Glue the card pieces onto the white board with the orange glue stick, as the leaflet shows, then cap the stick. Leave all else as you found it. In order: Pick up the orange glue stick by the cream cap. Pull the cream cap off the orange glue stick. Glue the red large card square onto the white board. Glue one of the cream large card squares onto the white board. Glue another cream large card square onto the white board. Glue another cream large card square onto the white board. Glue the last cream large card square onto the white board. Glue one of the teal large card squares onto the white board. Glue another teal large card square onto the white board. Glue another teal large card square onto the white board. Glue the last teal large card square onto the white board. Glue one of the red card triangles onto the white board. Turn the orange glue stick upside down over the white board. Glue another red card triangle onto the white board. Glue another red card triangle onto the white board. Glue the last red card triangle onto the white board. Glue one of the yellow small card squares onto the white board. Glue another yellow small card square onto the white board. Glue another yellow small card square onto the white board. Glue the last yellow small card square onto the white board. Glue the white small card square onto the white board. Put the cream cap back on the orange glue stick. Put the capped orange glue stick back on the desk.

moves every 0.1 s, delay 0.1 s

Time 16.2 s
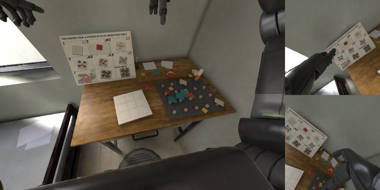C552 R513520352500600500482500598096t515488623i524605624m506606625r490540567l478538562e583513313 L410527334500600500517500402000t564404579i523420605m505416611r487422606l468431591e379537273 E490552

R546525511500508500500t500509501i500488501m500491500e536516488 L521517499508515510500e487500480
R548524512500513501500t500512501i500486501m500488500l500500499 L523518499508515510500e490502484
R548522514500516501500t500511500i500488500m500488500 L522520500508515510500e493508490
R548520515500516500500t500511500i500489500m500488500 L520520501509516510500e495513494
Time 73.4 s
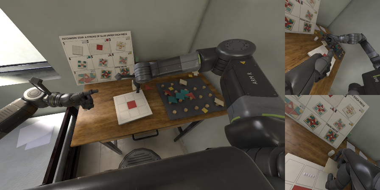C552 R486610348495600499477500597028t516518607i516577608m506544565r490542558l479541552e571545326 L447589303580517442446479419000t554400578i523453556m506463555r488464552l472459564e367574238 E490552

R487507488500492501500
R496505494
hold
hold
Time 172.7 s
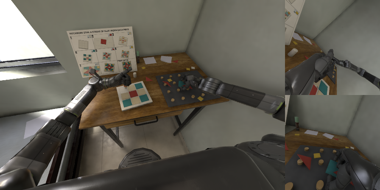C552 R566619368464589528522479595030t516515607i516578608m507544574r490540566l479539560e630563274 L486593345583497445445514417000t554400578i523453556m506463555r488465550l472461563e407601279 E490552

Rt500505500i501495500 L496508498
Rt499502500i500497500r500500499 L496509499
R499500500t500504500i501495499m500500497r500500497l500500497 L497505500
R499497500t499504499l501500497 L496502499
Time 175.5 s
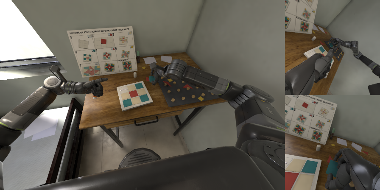C552 R512605366463593507493490599028t517518607i516577608m507545564r490542558l478541552e603577306 L452590321581516443446480418000t554400578i523453556m506463554r488465550l472461563e375584254 E490552

R448501494497492501500e460506522 L500499498500500500500
R449502495497492501500
R449504494496490501500
R451505494496489501500
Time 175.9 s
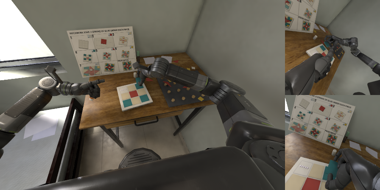C552 R488607363463593497480495598028t517518607i516577608m507545564r490542558l478541552e583580317 L450590319580517443446479418000t554400578i523453556m506463554r488465550l472461563e374583252 E490552

R459509495496490502500
R469511497497493502500
R484508498499496501500
hold
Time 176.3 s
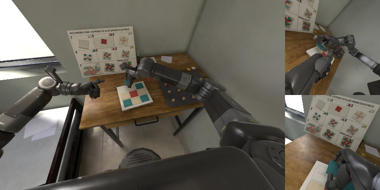C552 R472611361462592487468500595028t517518607i516577608m507545564r490542558l478541552e573582319 L450590319580517443446480418000t554400578i523453556m506463554r488465550l472461563e375583252 E490552

hold
hold
R501499499
hold
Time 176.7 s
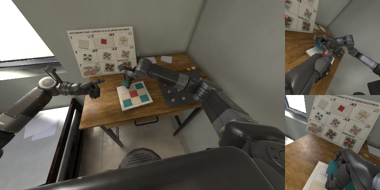C552 R471611361462592487467500595028t517518607i516577608m507545564r490542558l478541552e572582319 L450590319580517443446480418000t554400578i523453556m506463554r488465550l472461563e374583252 E490552

hold
R502499499 L502499500
R503499499
hold
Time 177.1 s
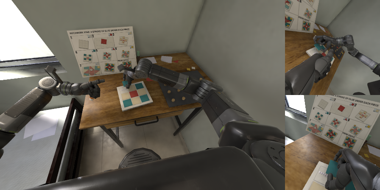C552 R471611361462592487468500595028t517518607i516577608m507545564r490542558l478541552e572582319 L450590319580517443446480418000t554400578i523453556m506463554r488465550l472461563e375583252 E490552

L502499499
hold
hold
R494506490
R487513481500501500500
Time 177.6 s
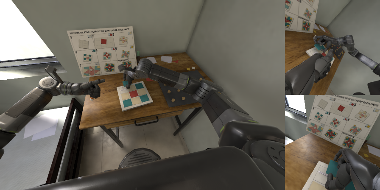C552 R472611361462592487468500595028t517518607i516577608m507545564r490542558l478541552e573582319 L450590319580517443446480418000t554400578i523453556m506463554r488465550l472461563e375583253 E490552

R486515478e492510497
R490512484e493507498
R495510490e496505498
R498508496
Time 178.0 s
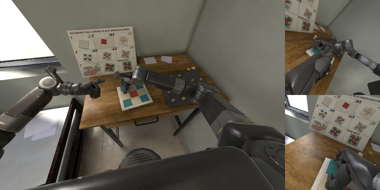C552 R467617354462592487468500595028t517518607i516577608m507545564r490542558l478541552e570586318 L450590319580517443446480418000t554400578i523453556m506463554r488465550l472461563e375583253 E490552

R501504499
Rt499503499i500496498
R502498499t500501500i500499500
R502497499t500499500i500501500
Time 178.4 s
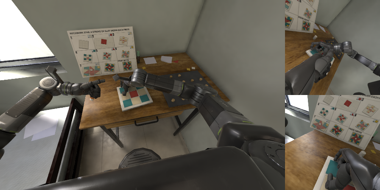C552 R466619353462592487468500595028t517518607i516577608m507545564r490542558l478541552e569587318 L450590319580517443446480418000t554400578i523453556m506463554r488465550l472461563e375583253 E490552

R502496499t500498500i500501500
R502496500t499501499i500498499m500499510r500499508l500498507
R504497501t499504499i500496499m500499508r500499507l501498506
R507499502t500503500i500499500m499499508r500499507l500499506
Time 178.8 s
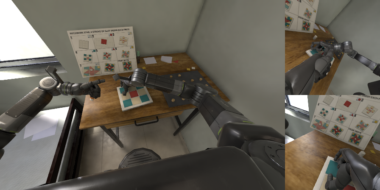C552 R466618353462592487468500595028t516518606i516577608m507543569r490541561l478540556e570587318 L450590319580517443446480418000t554400578i523453556m506463554r488465550l472461563e375583253 E490552

Rt501507500i501495500
Rt501509500i501491500m500500502l500500501
R501502499t500499500i500498500m500501500
R501505499t500500499i500497499m500500497r500500497l501500498
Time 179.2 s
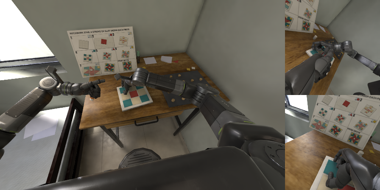C552 R468618354462592487468500595016t517526606i517569608m506543574r490540566l478539559e571587318 L450590319580517443446480418000t554400578i523453556m506463554r488465550l472461563e375583253 E490552

R501505499t500498500i500497500m500501500r501500500l501500500
Rt500502500m500500501r500500501
Rt500503501i500496501
Rt500504501l500500501
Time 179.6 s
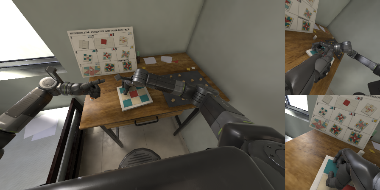C552 R468619354462592487468500595016t517524606i517567607m506544574r490540566l479539559e571587318 L450590319580517443446480418000t554400578i523453556m506463554r488465550l472461563e375583253 E490552

hold
R501497499t499500500i500499500
R501489499t500502499i501496498m500500498r500500498l500500498
R505481499501498500500t500503499i501495498m500500497r500500497 L513498503501501498500
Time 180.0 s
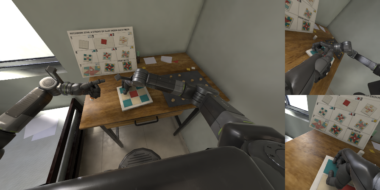C552 R468619354462592487468500595013t517527606i517565608m506544574r490540566l479539560e570587318 L450590319580517443446480418000t554400578i523453556m506463554r488465550l472461563e375583253 E490552

R512478500502495500500t500503499i500497499m500500497l501500497 L533498508502502494500
R520481501504491499500t500500501i500500501l501500499 L550499513504504491500e525521529
R524486502506486499500t499493503i498508503m500500501r500500501l501500500 L557499516505504488500e532524533
R527489502508483498500t498486504i497516504m500500502r500500502l500500502 L558498517506505486500e538526533
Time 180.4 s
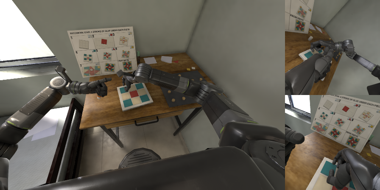C552 R473612354464593488460497592009t517529606i518562607m506544571r490540564l479539557e578582318 L464590323579511440441488420000t554400578i523453556m506463554r488465550l472461563e384590263 E490552

R530491502508481498500i497517504 L558499516506505484500e545528532
R533492502507481498500t499490502m500500502r500500502 L552503514506505484500
R537492502506481498500l500500501 L541509511505504485500
R540493503506481498500i500502500 L526510506504503489500
